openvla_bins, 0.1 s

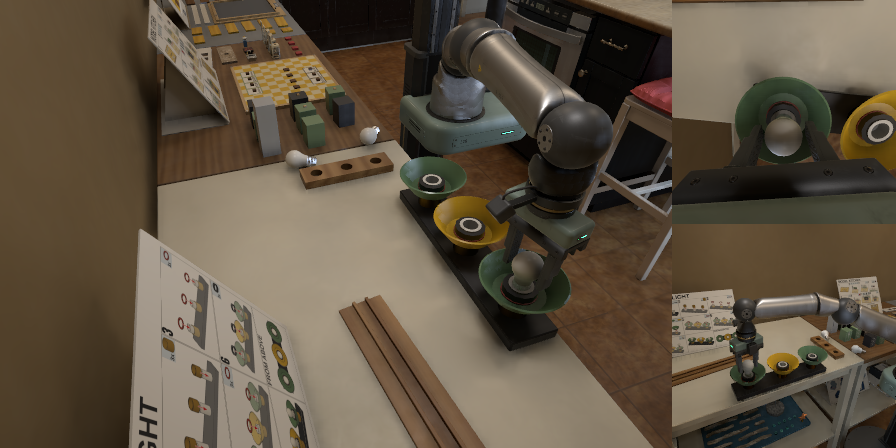R 286 65 657, 4 75 65, -47 -56 68, 54. Base. Camera 1424, -3 -76 -65

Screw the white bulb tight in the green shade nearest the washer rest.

128 128 128 128 128 128 93 128 128 128
